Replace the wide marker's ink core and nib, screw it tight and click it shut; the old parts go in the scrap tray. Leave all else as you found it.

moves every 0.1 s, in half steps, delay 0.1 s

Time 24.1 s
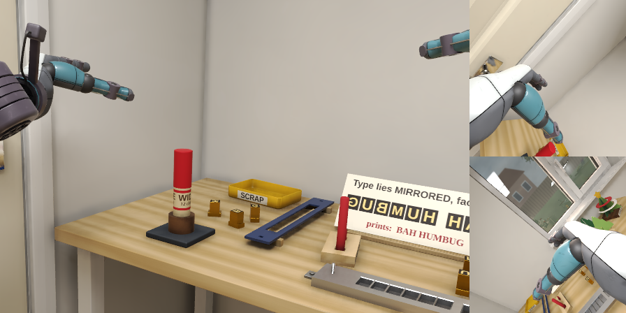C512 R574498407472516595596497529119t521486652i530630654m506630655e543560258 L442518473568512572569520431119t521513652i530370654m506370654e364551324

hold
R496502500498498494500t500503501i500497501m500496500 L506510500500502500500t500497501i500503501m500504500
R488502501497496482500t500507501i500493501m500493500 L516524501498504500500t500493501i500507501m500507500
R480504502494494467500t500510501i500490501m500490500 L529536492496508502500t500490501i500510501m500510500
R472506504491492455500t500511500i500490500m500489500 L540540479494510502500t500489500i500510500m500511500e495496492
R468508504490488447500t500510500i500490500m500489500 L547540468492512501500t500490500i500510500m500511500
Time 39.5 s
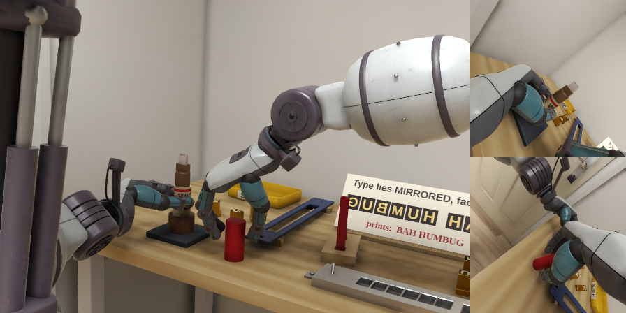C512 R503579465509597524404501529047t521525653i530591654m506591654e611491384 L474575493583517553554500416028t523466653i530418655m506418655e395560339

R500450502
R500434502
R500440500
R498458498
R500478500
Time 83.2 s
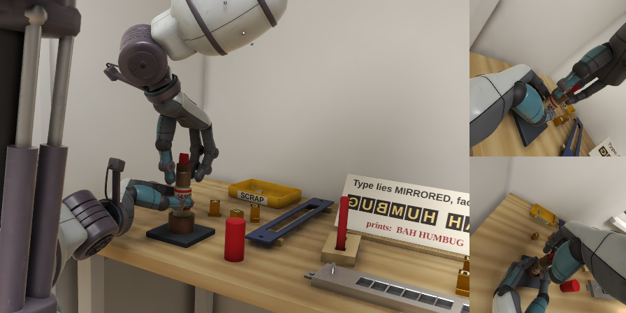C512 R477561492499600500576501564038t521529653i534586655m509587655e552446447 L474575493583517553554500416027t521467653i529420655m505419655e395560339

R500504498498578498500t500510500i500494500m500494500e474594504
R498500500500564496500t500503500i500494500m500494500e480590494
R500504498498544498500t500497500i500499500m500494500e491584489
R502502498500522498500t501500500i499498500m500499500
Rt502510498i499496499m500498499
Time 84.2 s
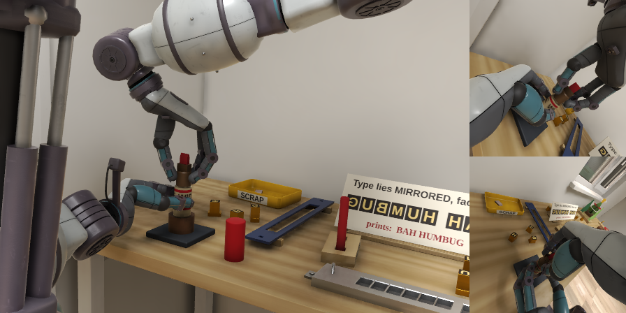C512 R477561492500600500599500514020t521538653i534578655m508577654e548471447 L474575493583517553554500416027t521467653i529420655m506420655e395560339

R502502500500422500500t502517495i498490497e549472488
R502500500500398500500t502520494i498489497m500492497
R502500500500386502500t502522493i497488496m500491496
R502500502500382502500t503523493i497487496e585432466
R502500500500382502500e583428462
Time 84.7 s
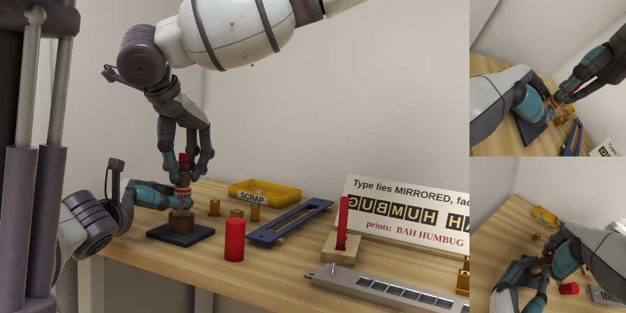C512 R477561492501600499559500581019t520538653i534577655m509577654e560463443 L474575493583517553554500416027t522467653i529420655m506420655e395560339

R500500500500382502500e579432460
R500500500500386504500e569436461
R502498500500394504500e546432469
R502498500500400504500e515420483
R500500500500408504500
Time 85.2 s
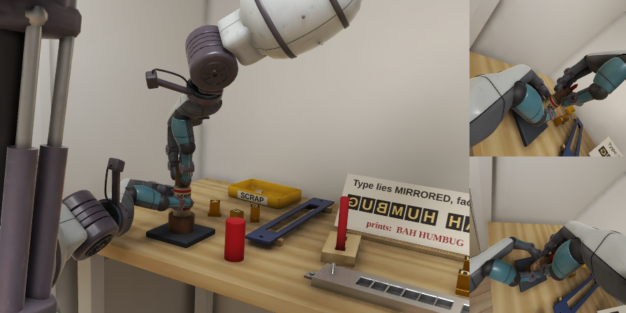C512 R477561492501600500464501593019t520538653i534577655m509577654e576445435 L474575493583517553554500416027t522467653i529420655m505420655e395560339

R498500502500414502500
R498498502498420502500
R498498502498434502500
R498498504498450502500
R500498502498458502500e432464521
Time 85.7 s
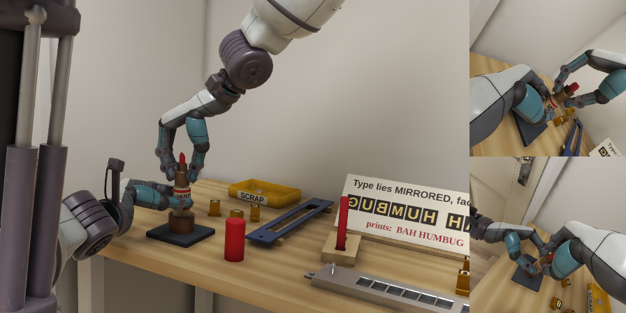C512 R477561492500600500411500546019t520538653i534577655m509577654e556418441 L474575493583517553554500416027t521467653i529420655m506420655e395560338

R502498500498460500500e461488513
R502498498498460500500e479502510
R500498500500454500500t502516495i499491497m500494498e483510509
R496500500500434500500t500505499i500497499m500498499e489530513
R496496500500414500500t500499500i500501500m500501500e499554514
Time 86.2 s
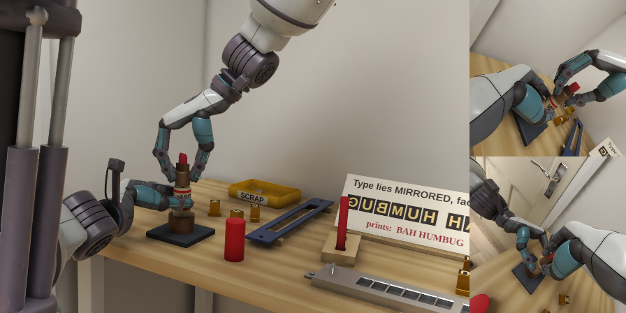C512 R477561492499600501400499503020t520537653i534577655m509577654e551419444 L474575493583517553554500416027t521467653i529420655m506419655e395560338

R500502498498418498500e507568515
R504500502498438498500i500501500m500501500e507560509
R502500502498464498500t500500499i500502500m500501500e504542506
R500498500498484500500t500498500i500504500m500504500
Rt500494500i500508500m500508500
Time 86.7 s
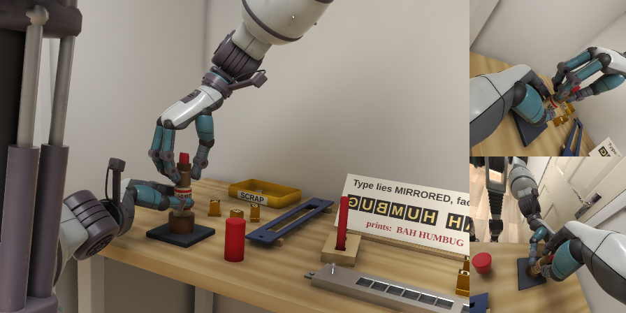C512 R477561492500600500410500457024t521535653i534579655m509579654e552430446 L474575493583517553554500416027t521467653i529420655m506419655e395560339

Rt501491500i500508500m500510500
Rt501494500m500506500
Rt501498500
R500502500500502500500
R500502500500528498500e533504487
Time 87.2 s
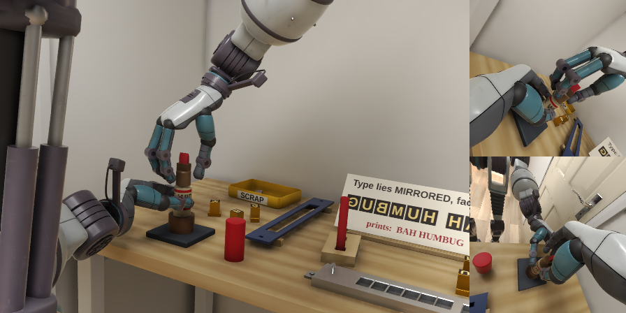C512 R477561492500600499410500457041t521527653i534588655m509588654e552431446 L474575493583517553554500416027t521467653i529420655m506419655e395560339

R500500500500560498500e558496474
R500500500502588500500
R500498500502604502500
R500498500502612502500
R498498500502614500500
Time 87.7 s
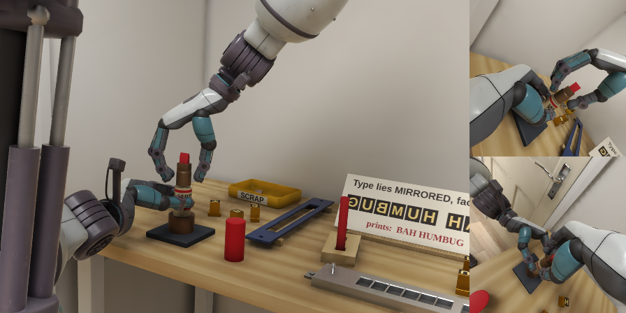C512 R477561492500600499402501522040t521528653i534588655m509588654e561426441 L474575493583517553554500416027t521467653i529420655m506419655e395560339

R498500500502608500500
R500498502502602500500
R502500502502598500500e471492510
R504500500502600498500e499530510
R504504498500602498500e507556515
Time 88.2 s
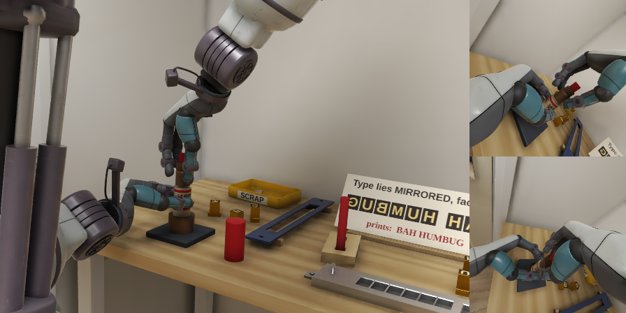C512 R477561493499600499459500591040t521528653i534588655m509588654e551414442 L474575493583517553554500416027t521467653i529420655m506419655e395560339

R504502498500602498500e501568518
R500500498500600496500e498586520
R500502498500598496500
R500502498500594496500e488600519
R500500500500590498500t500501500i500499500e487606513
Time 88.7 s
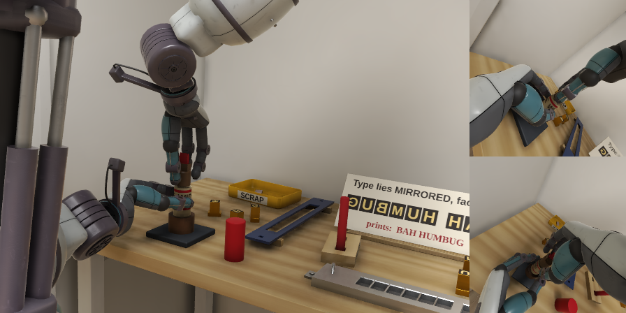C512 R477561493499600500553500585040t521528653i534588655m509588654e552437447 L474575493583517553554500416027t521467653i529420655m506419655e395560339

R500504496498588498500t500504500i500495500m500497500e489618509
R500502498500586498500t500508500i500492500m500493500e482614505
R500504498498584498500t500510500i500490500m500490501
R500500500498572498500t500509500i500494500m500490500e476588500
R498500500498554498500t500503500i500494500m500496500e487592493
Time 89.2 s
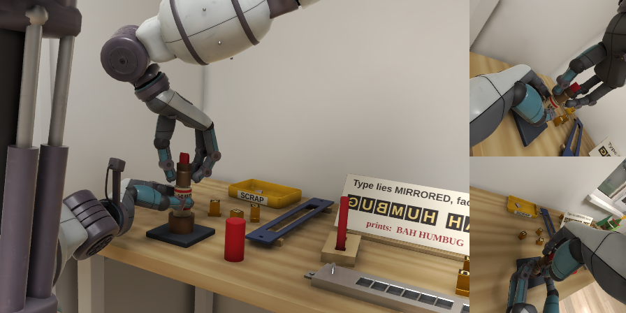C512 R477560492499600500596501527023t521536653i534579655m509579655e549463448 L474575493583517553554500416027t521467653i529420655m506419655e395560339

R500504498500532498500t500499500i500498500
Rt501508497i499495498m500497498e494530496
R502502500500502498500t502518495i498492497m500493497
R500502500498496498500t502519495m500492497
R500500500500470500500t502516496m500493498
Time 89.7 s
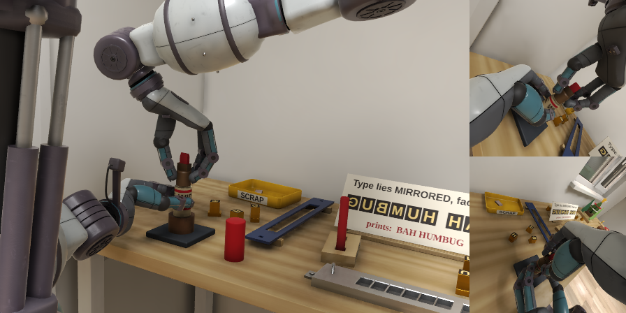C512 R477561492500600500599500514020t521537653i534577655m509577654e548472446 L474575493583517553554500416027t521467653i529420655m506419655e395560339

R500500500500438500500i499491498
R502500500500410500500t502517495i499491497e549436492
R502500500500392500500t502519494i498489497m499492497
R502500500500382502500t502522493i498489496m499491496e576422474
R502500500500380502500e583426466
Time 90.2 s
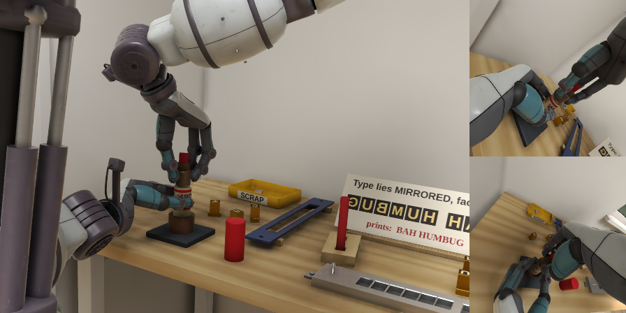C512 R477561492501600499568500574019t521538653i534577655m508577654e557461445 L474575493583517553554500416027t522467653i529420655m506419655e395560339

R502500500500380502500i498488496e583430460
R502500500500380504500e575436458
R502498500500386504500e557434462
R502498500500394504500e530430476
R500498500500402504500
